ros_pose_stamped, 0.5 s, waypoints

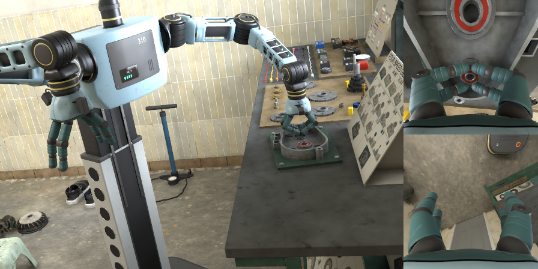R 388 -438 314, 0 0 -100, 0 100 0, 112, tips 19 -66 131, 19 66 131, -19 66 131, -19 -66 131. L 479 343 35, 0 0 -100, -81 -59 0, 2, tips 19 9 110, 19 -10 110, -19 -11 110, -19 10 110. Base. Camera 1197 -951 677, -62 69 -37, 77 61 -16
right_pose: {position: {x: 0.3884, y: -0.4384, z: 0.3143}, orientation: {x: 0.000, y: -1.000, z: -0.001, w: 0.001}}
right_gripper: {position: 0.1117}
right_thumb: {thumb_x: 0.0186, thumb_y: -0.0658, thumb_z: 0.1312}
right_index: {index_x: 0.0186, index_y: 0.0657, index_z: 0.1312}
right_middle: {middle_x: -0.0186, middle_y: 0.0657, middle_z: 0.1312}
right_ring: {ring_x: -0.0186, ring_y: -0.0657, ring_z: 0.1312}
left_pose: {position: {x: 0.4792, y: 0.3428, z: 0.0353}, orientation: {x: -0.891, y: 0.455, z: 0.001, w: 0.001}}
left_gripper: {position: 0.0022}
left_thumb: {thumb_x: 0.0186, thumb_y: 0.0085, thumb_z: 0.1097}
left_index: {index_x: 0.0186, index_y: -0.0099, index_z: 0.1097}
left_middle: {middle_x: -0.0186, middle_y: -0.0106, middle_z: 0.1103}
left_ring: {ring_x: -0.0186, ring_y: 0.0096, ring_z: 0.1097}
base: {forward: 0.0000, left: 0.0000, turn_left: 0.000}

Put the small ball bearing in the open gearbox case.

right_pose: {position: {x: 0.3882, y: -0.4383, z: 0.3144}, orientation: {x: 0.000, y: -1.000, z: -0.001, w: 0.001}}
left_pose: {position: {x: 0.4782, y: 0.3434, z: 0.0297}, orientation: {x: -0.891, y: 0.455, z: 0.000, w: 0.000}}
left_gripper: {position: 0.0000}
left_thumb: {thumb_x: 0.0186, thumb_y: 0.0029, thumb_z: 0.1053}
left_index: {index_x: 0.0186, index_y: -0.0020, index_z: 0.1040}
left_middle: {middle_x: -0.0186, middle_y: -0.0025, middle_z: 0.1040}
left_ring: {ring_x: -0.0186, ring_y: 0.0018, ring_z: 0.1040}
base: {forward: 0.0000, left: 0.0001, turn_left: 0.000}
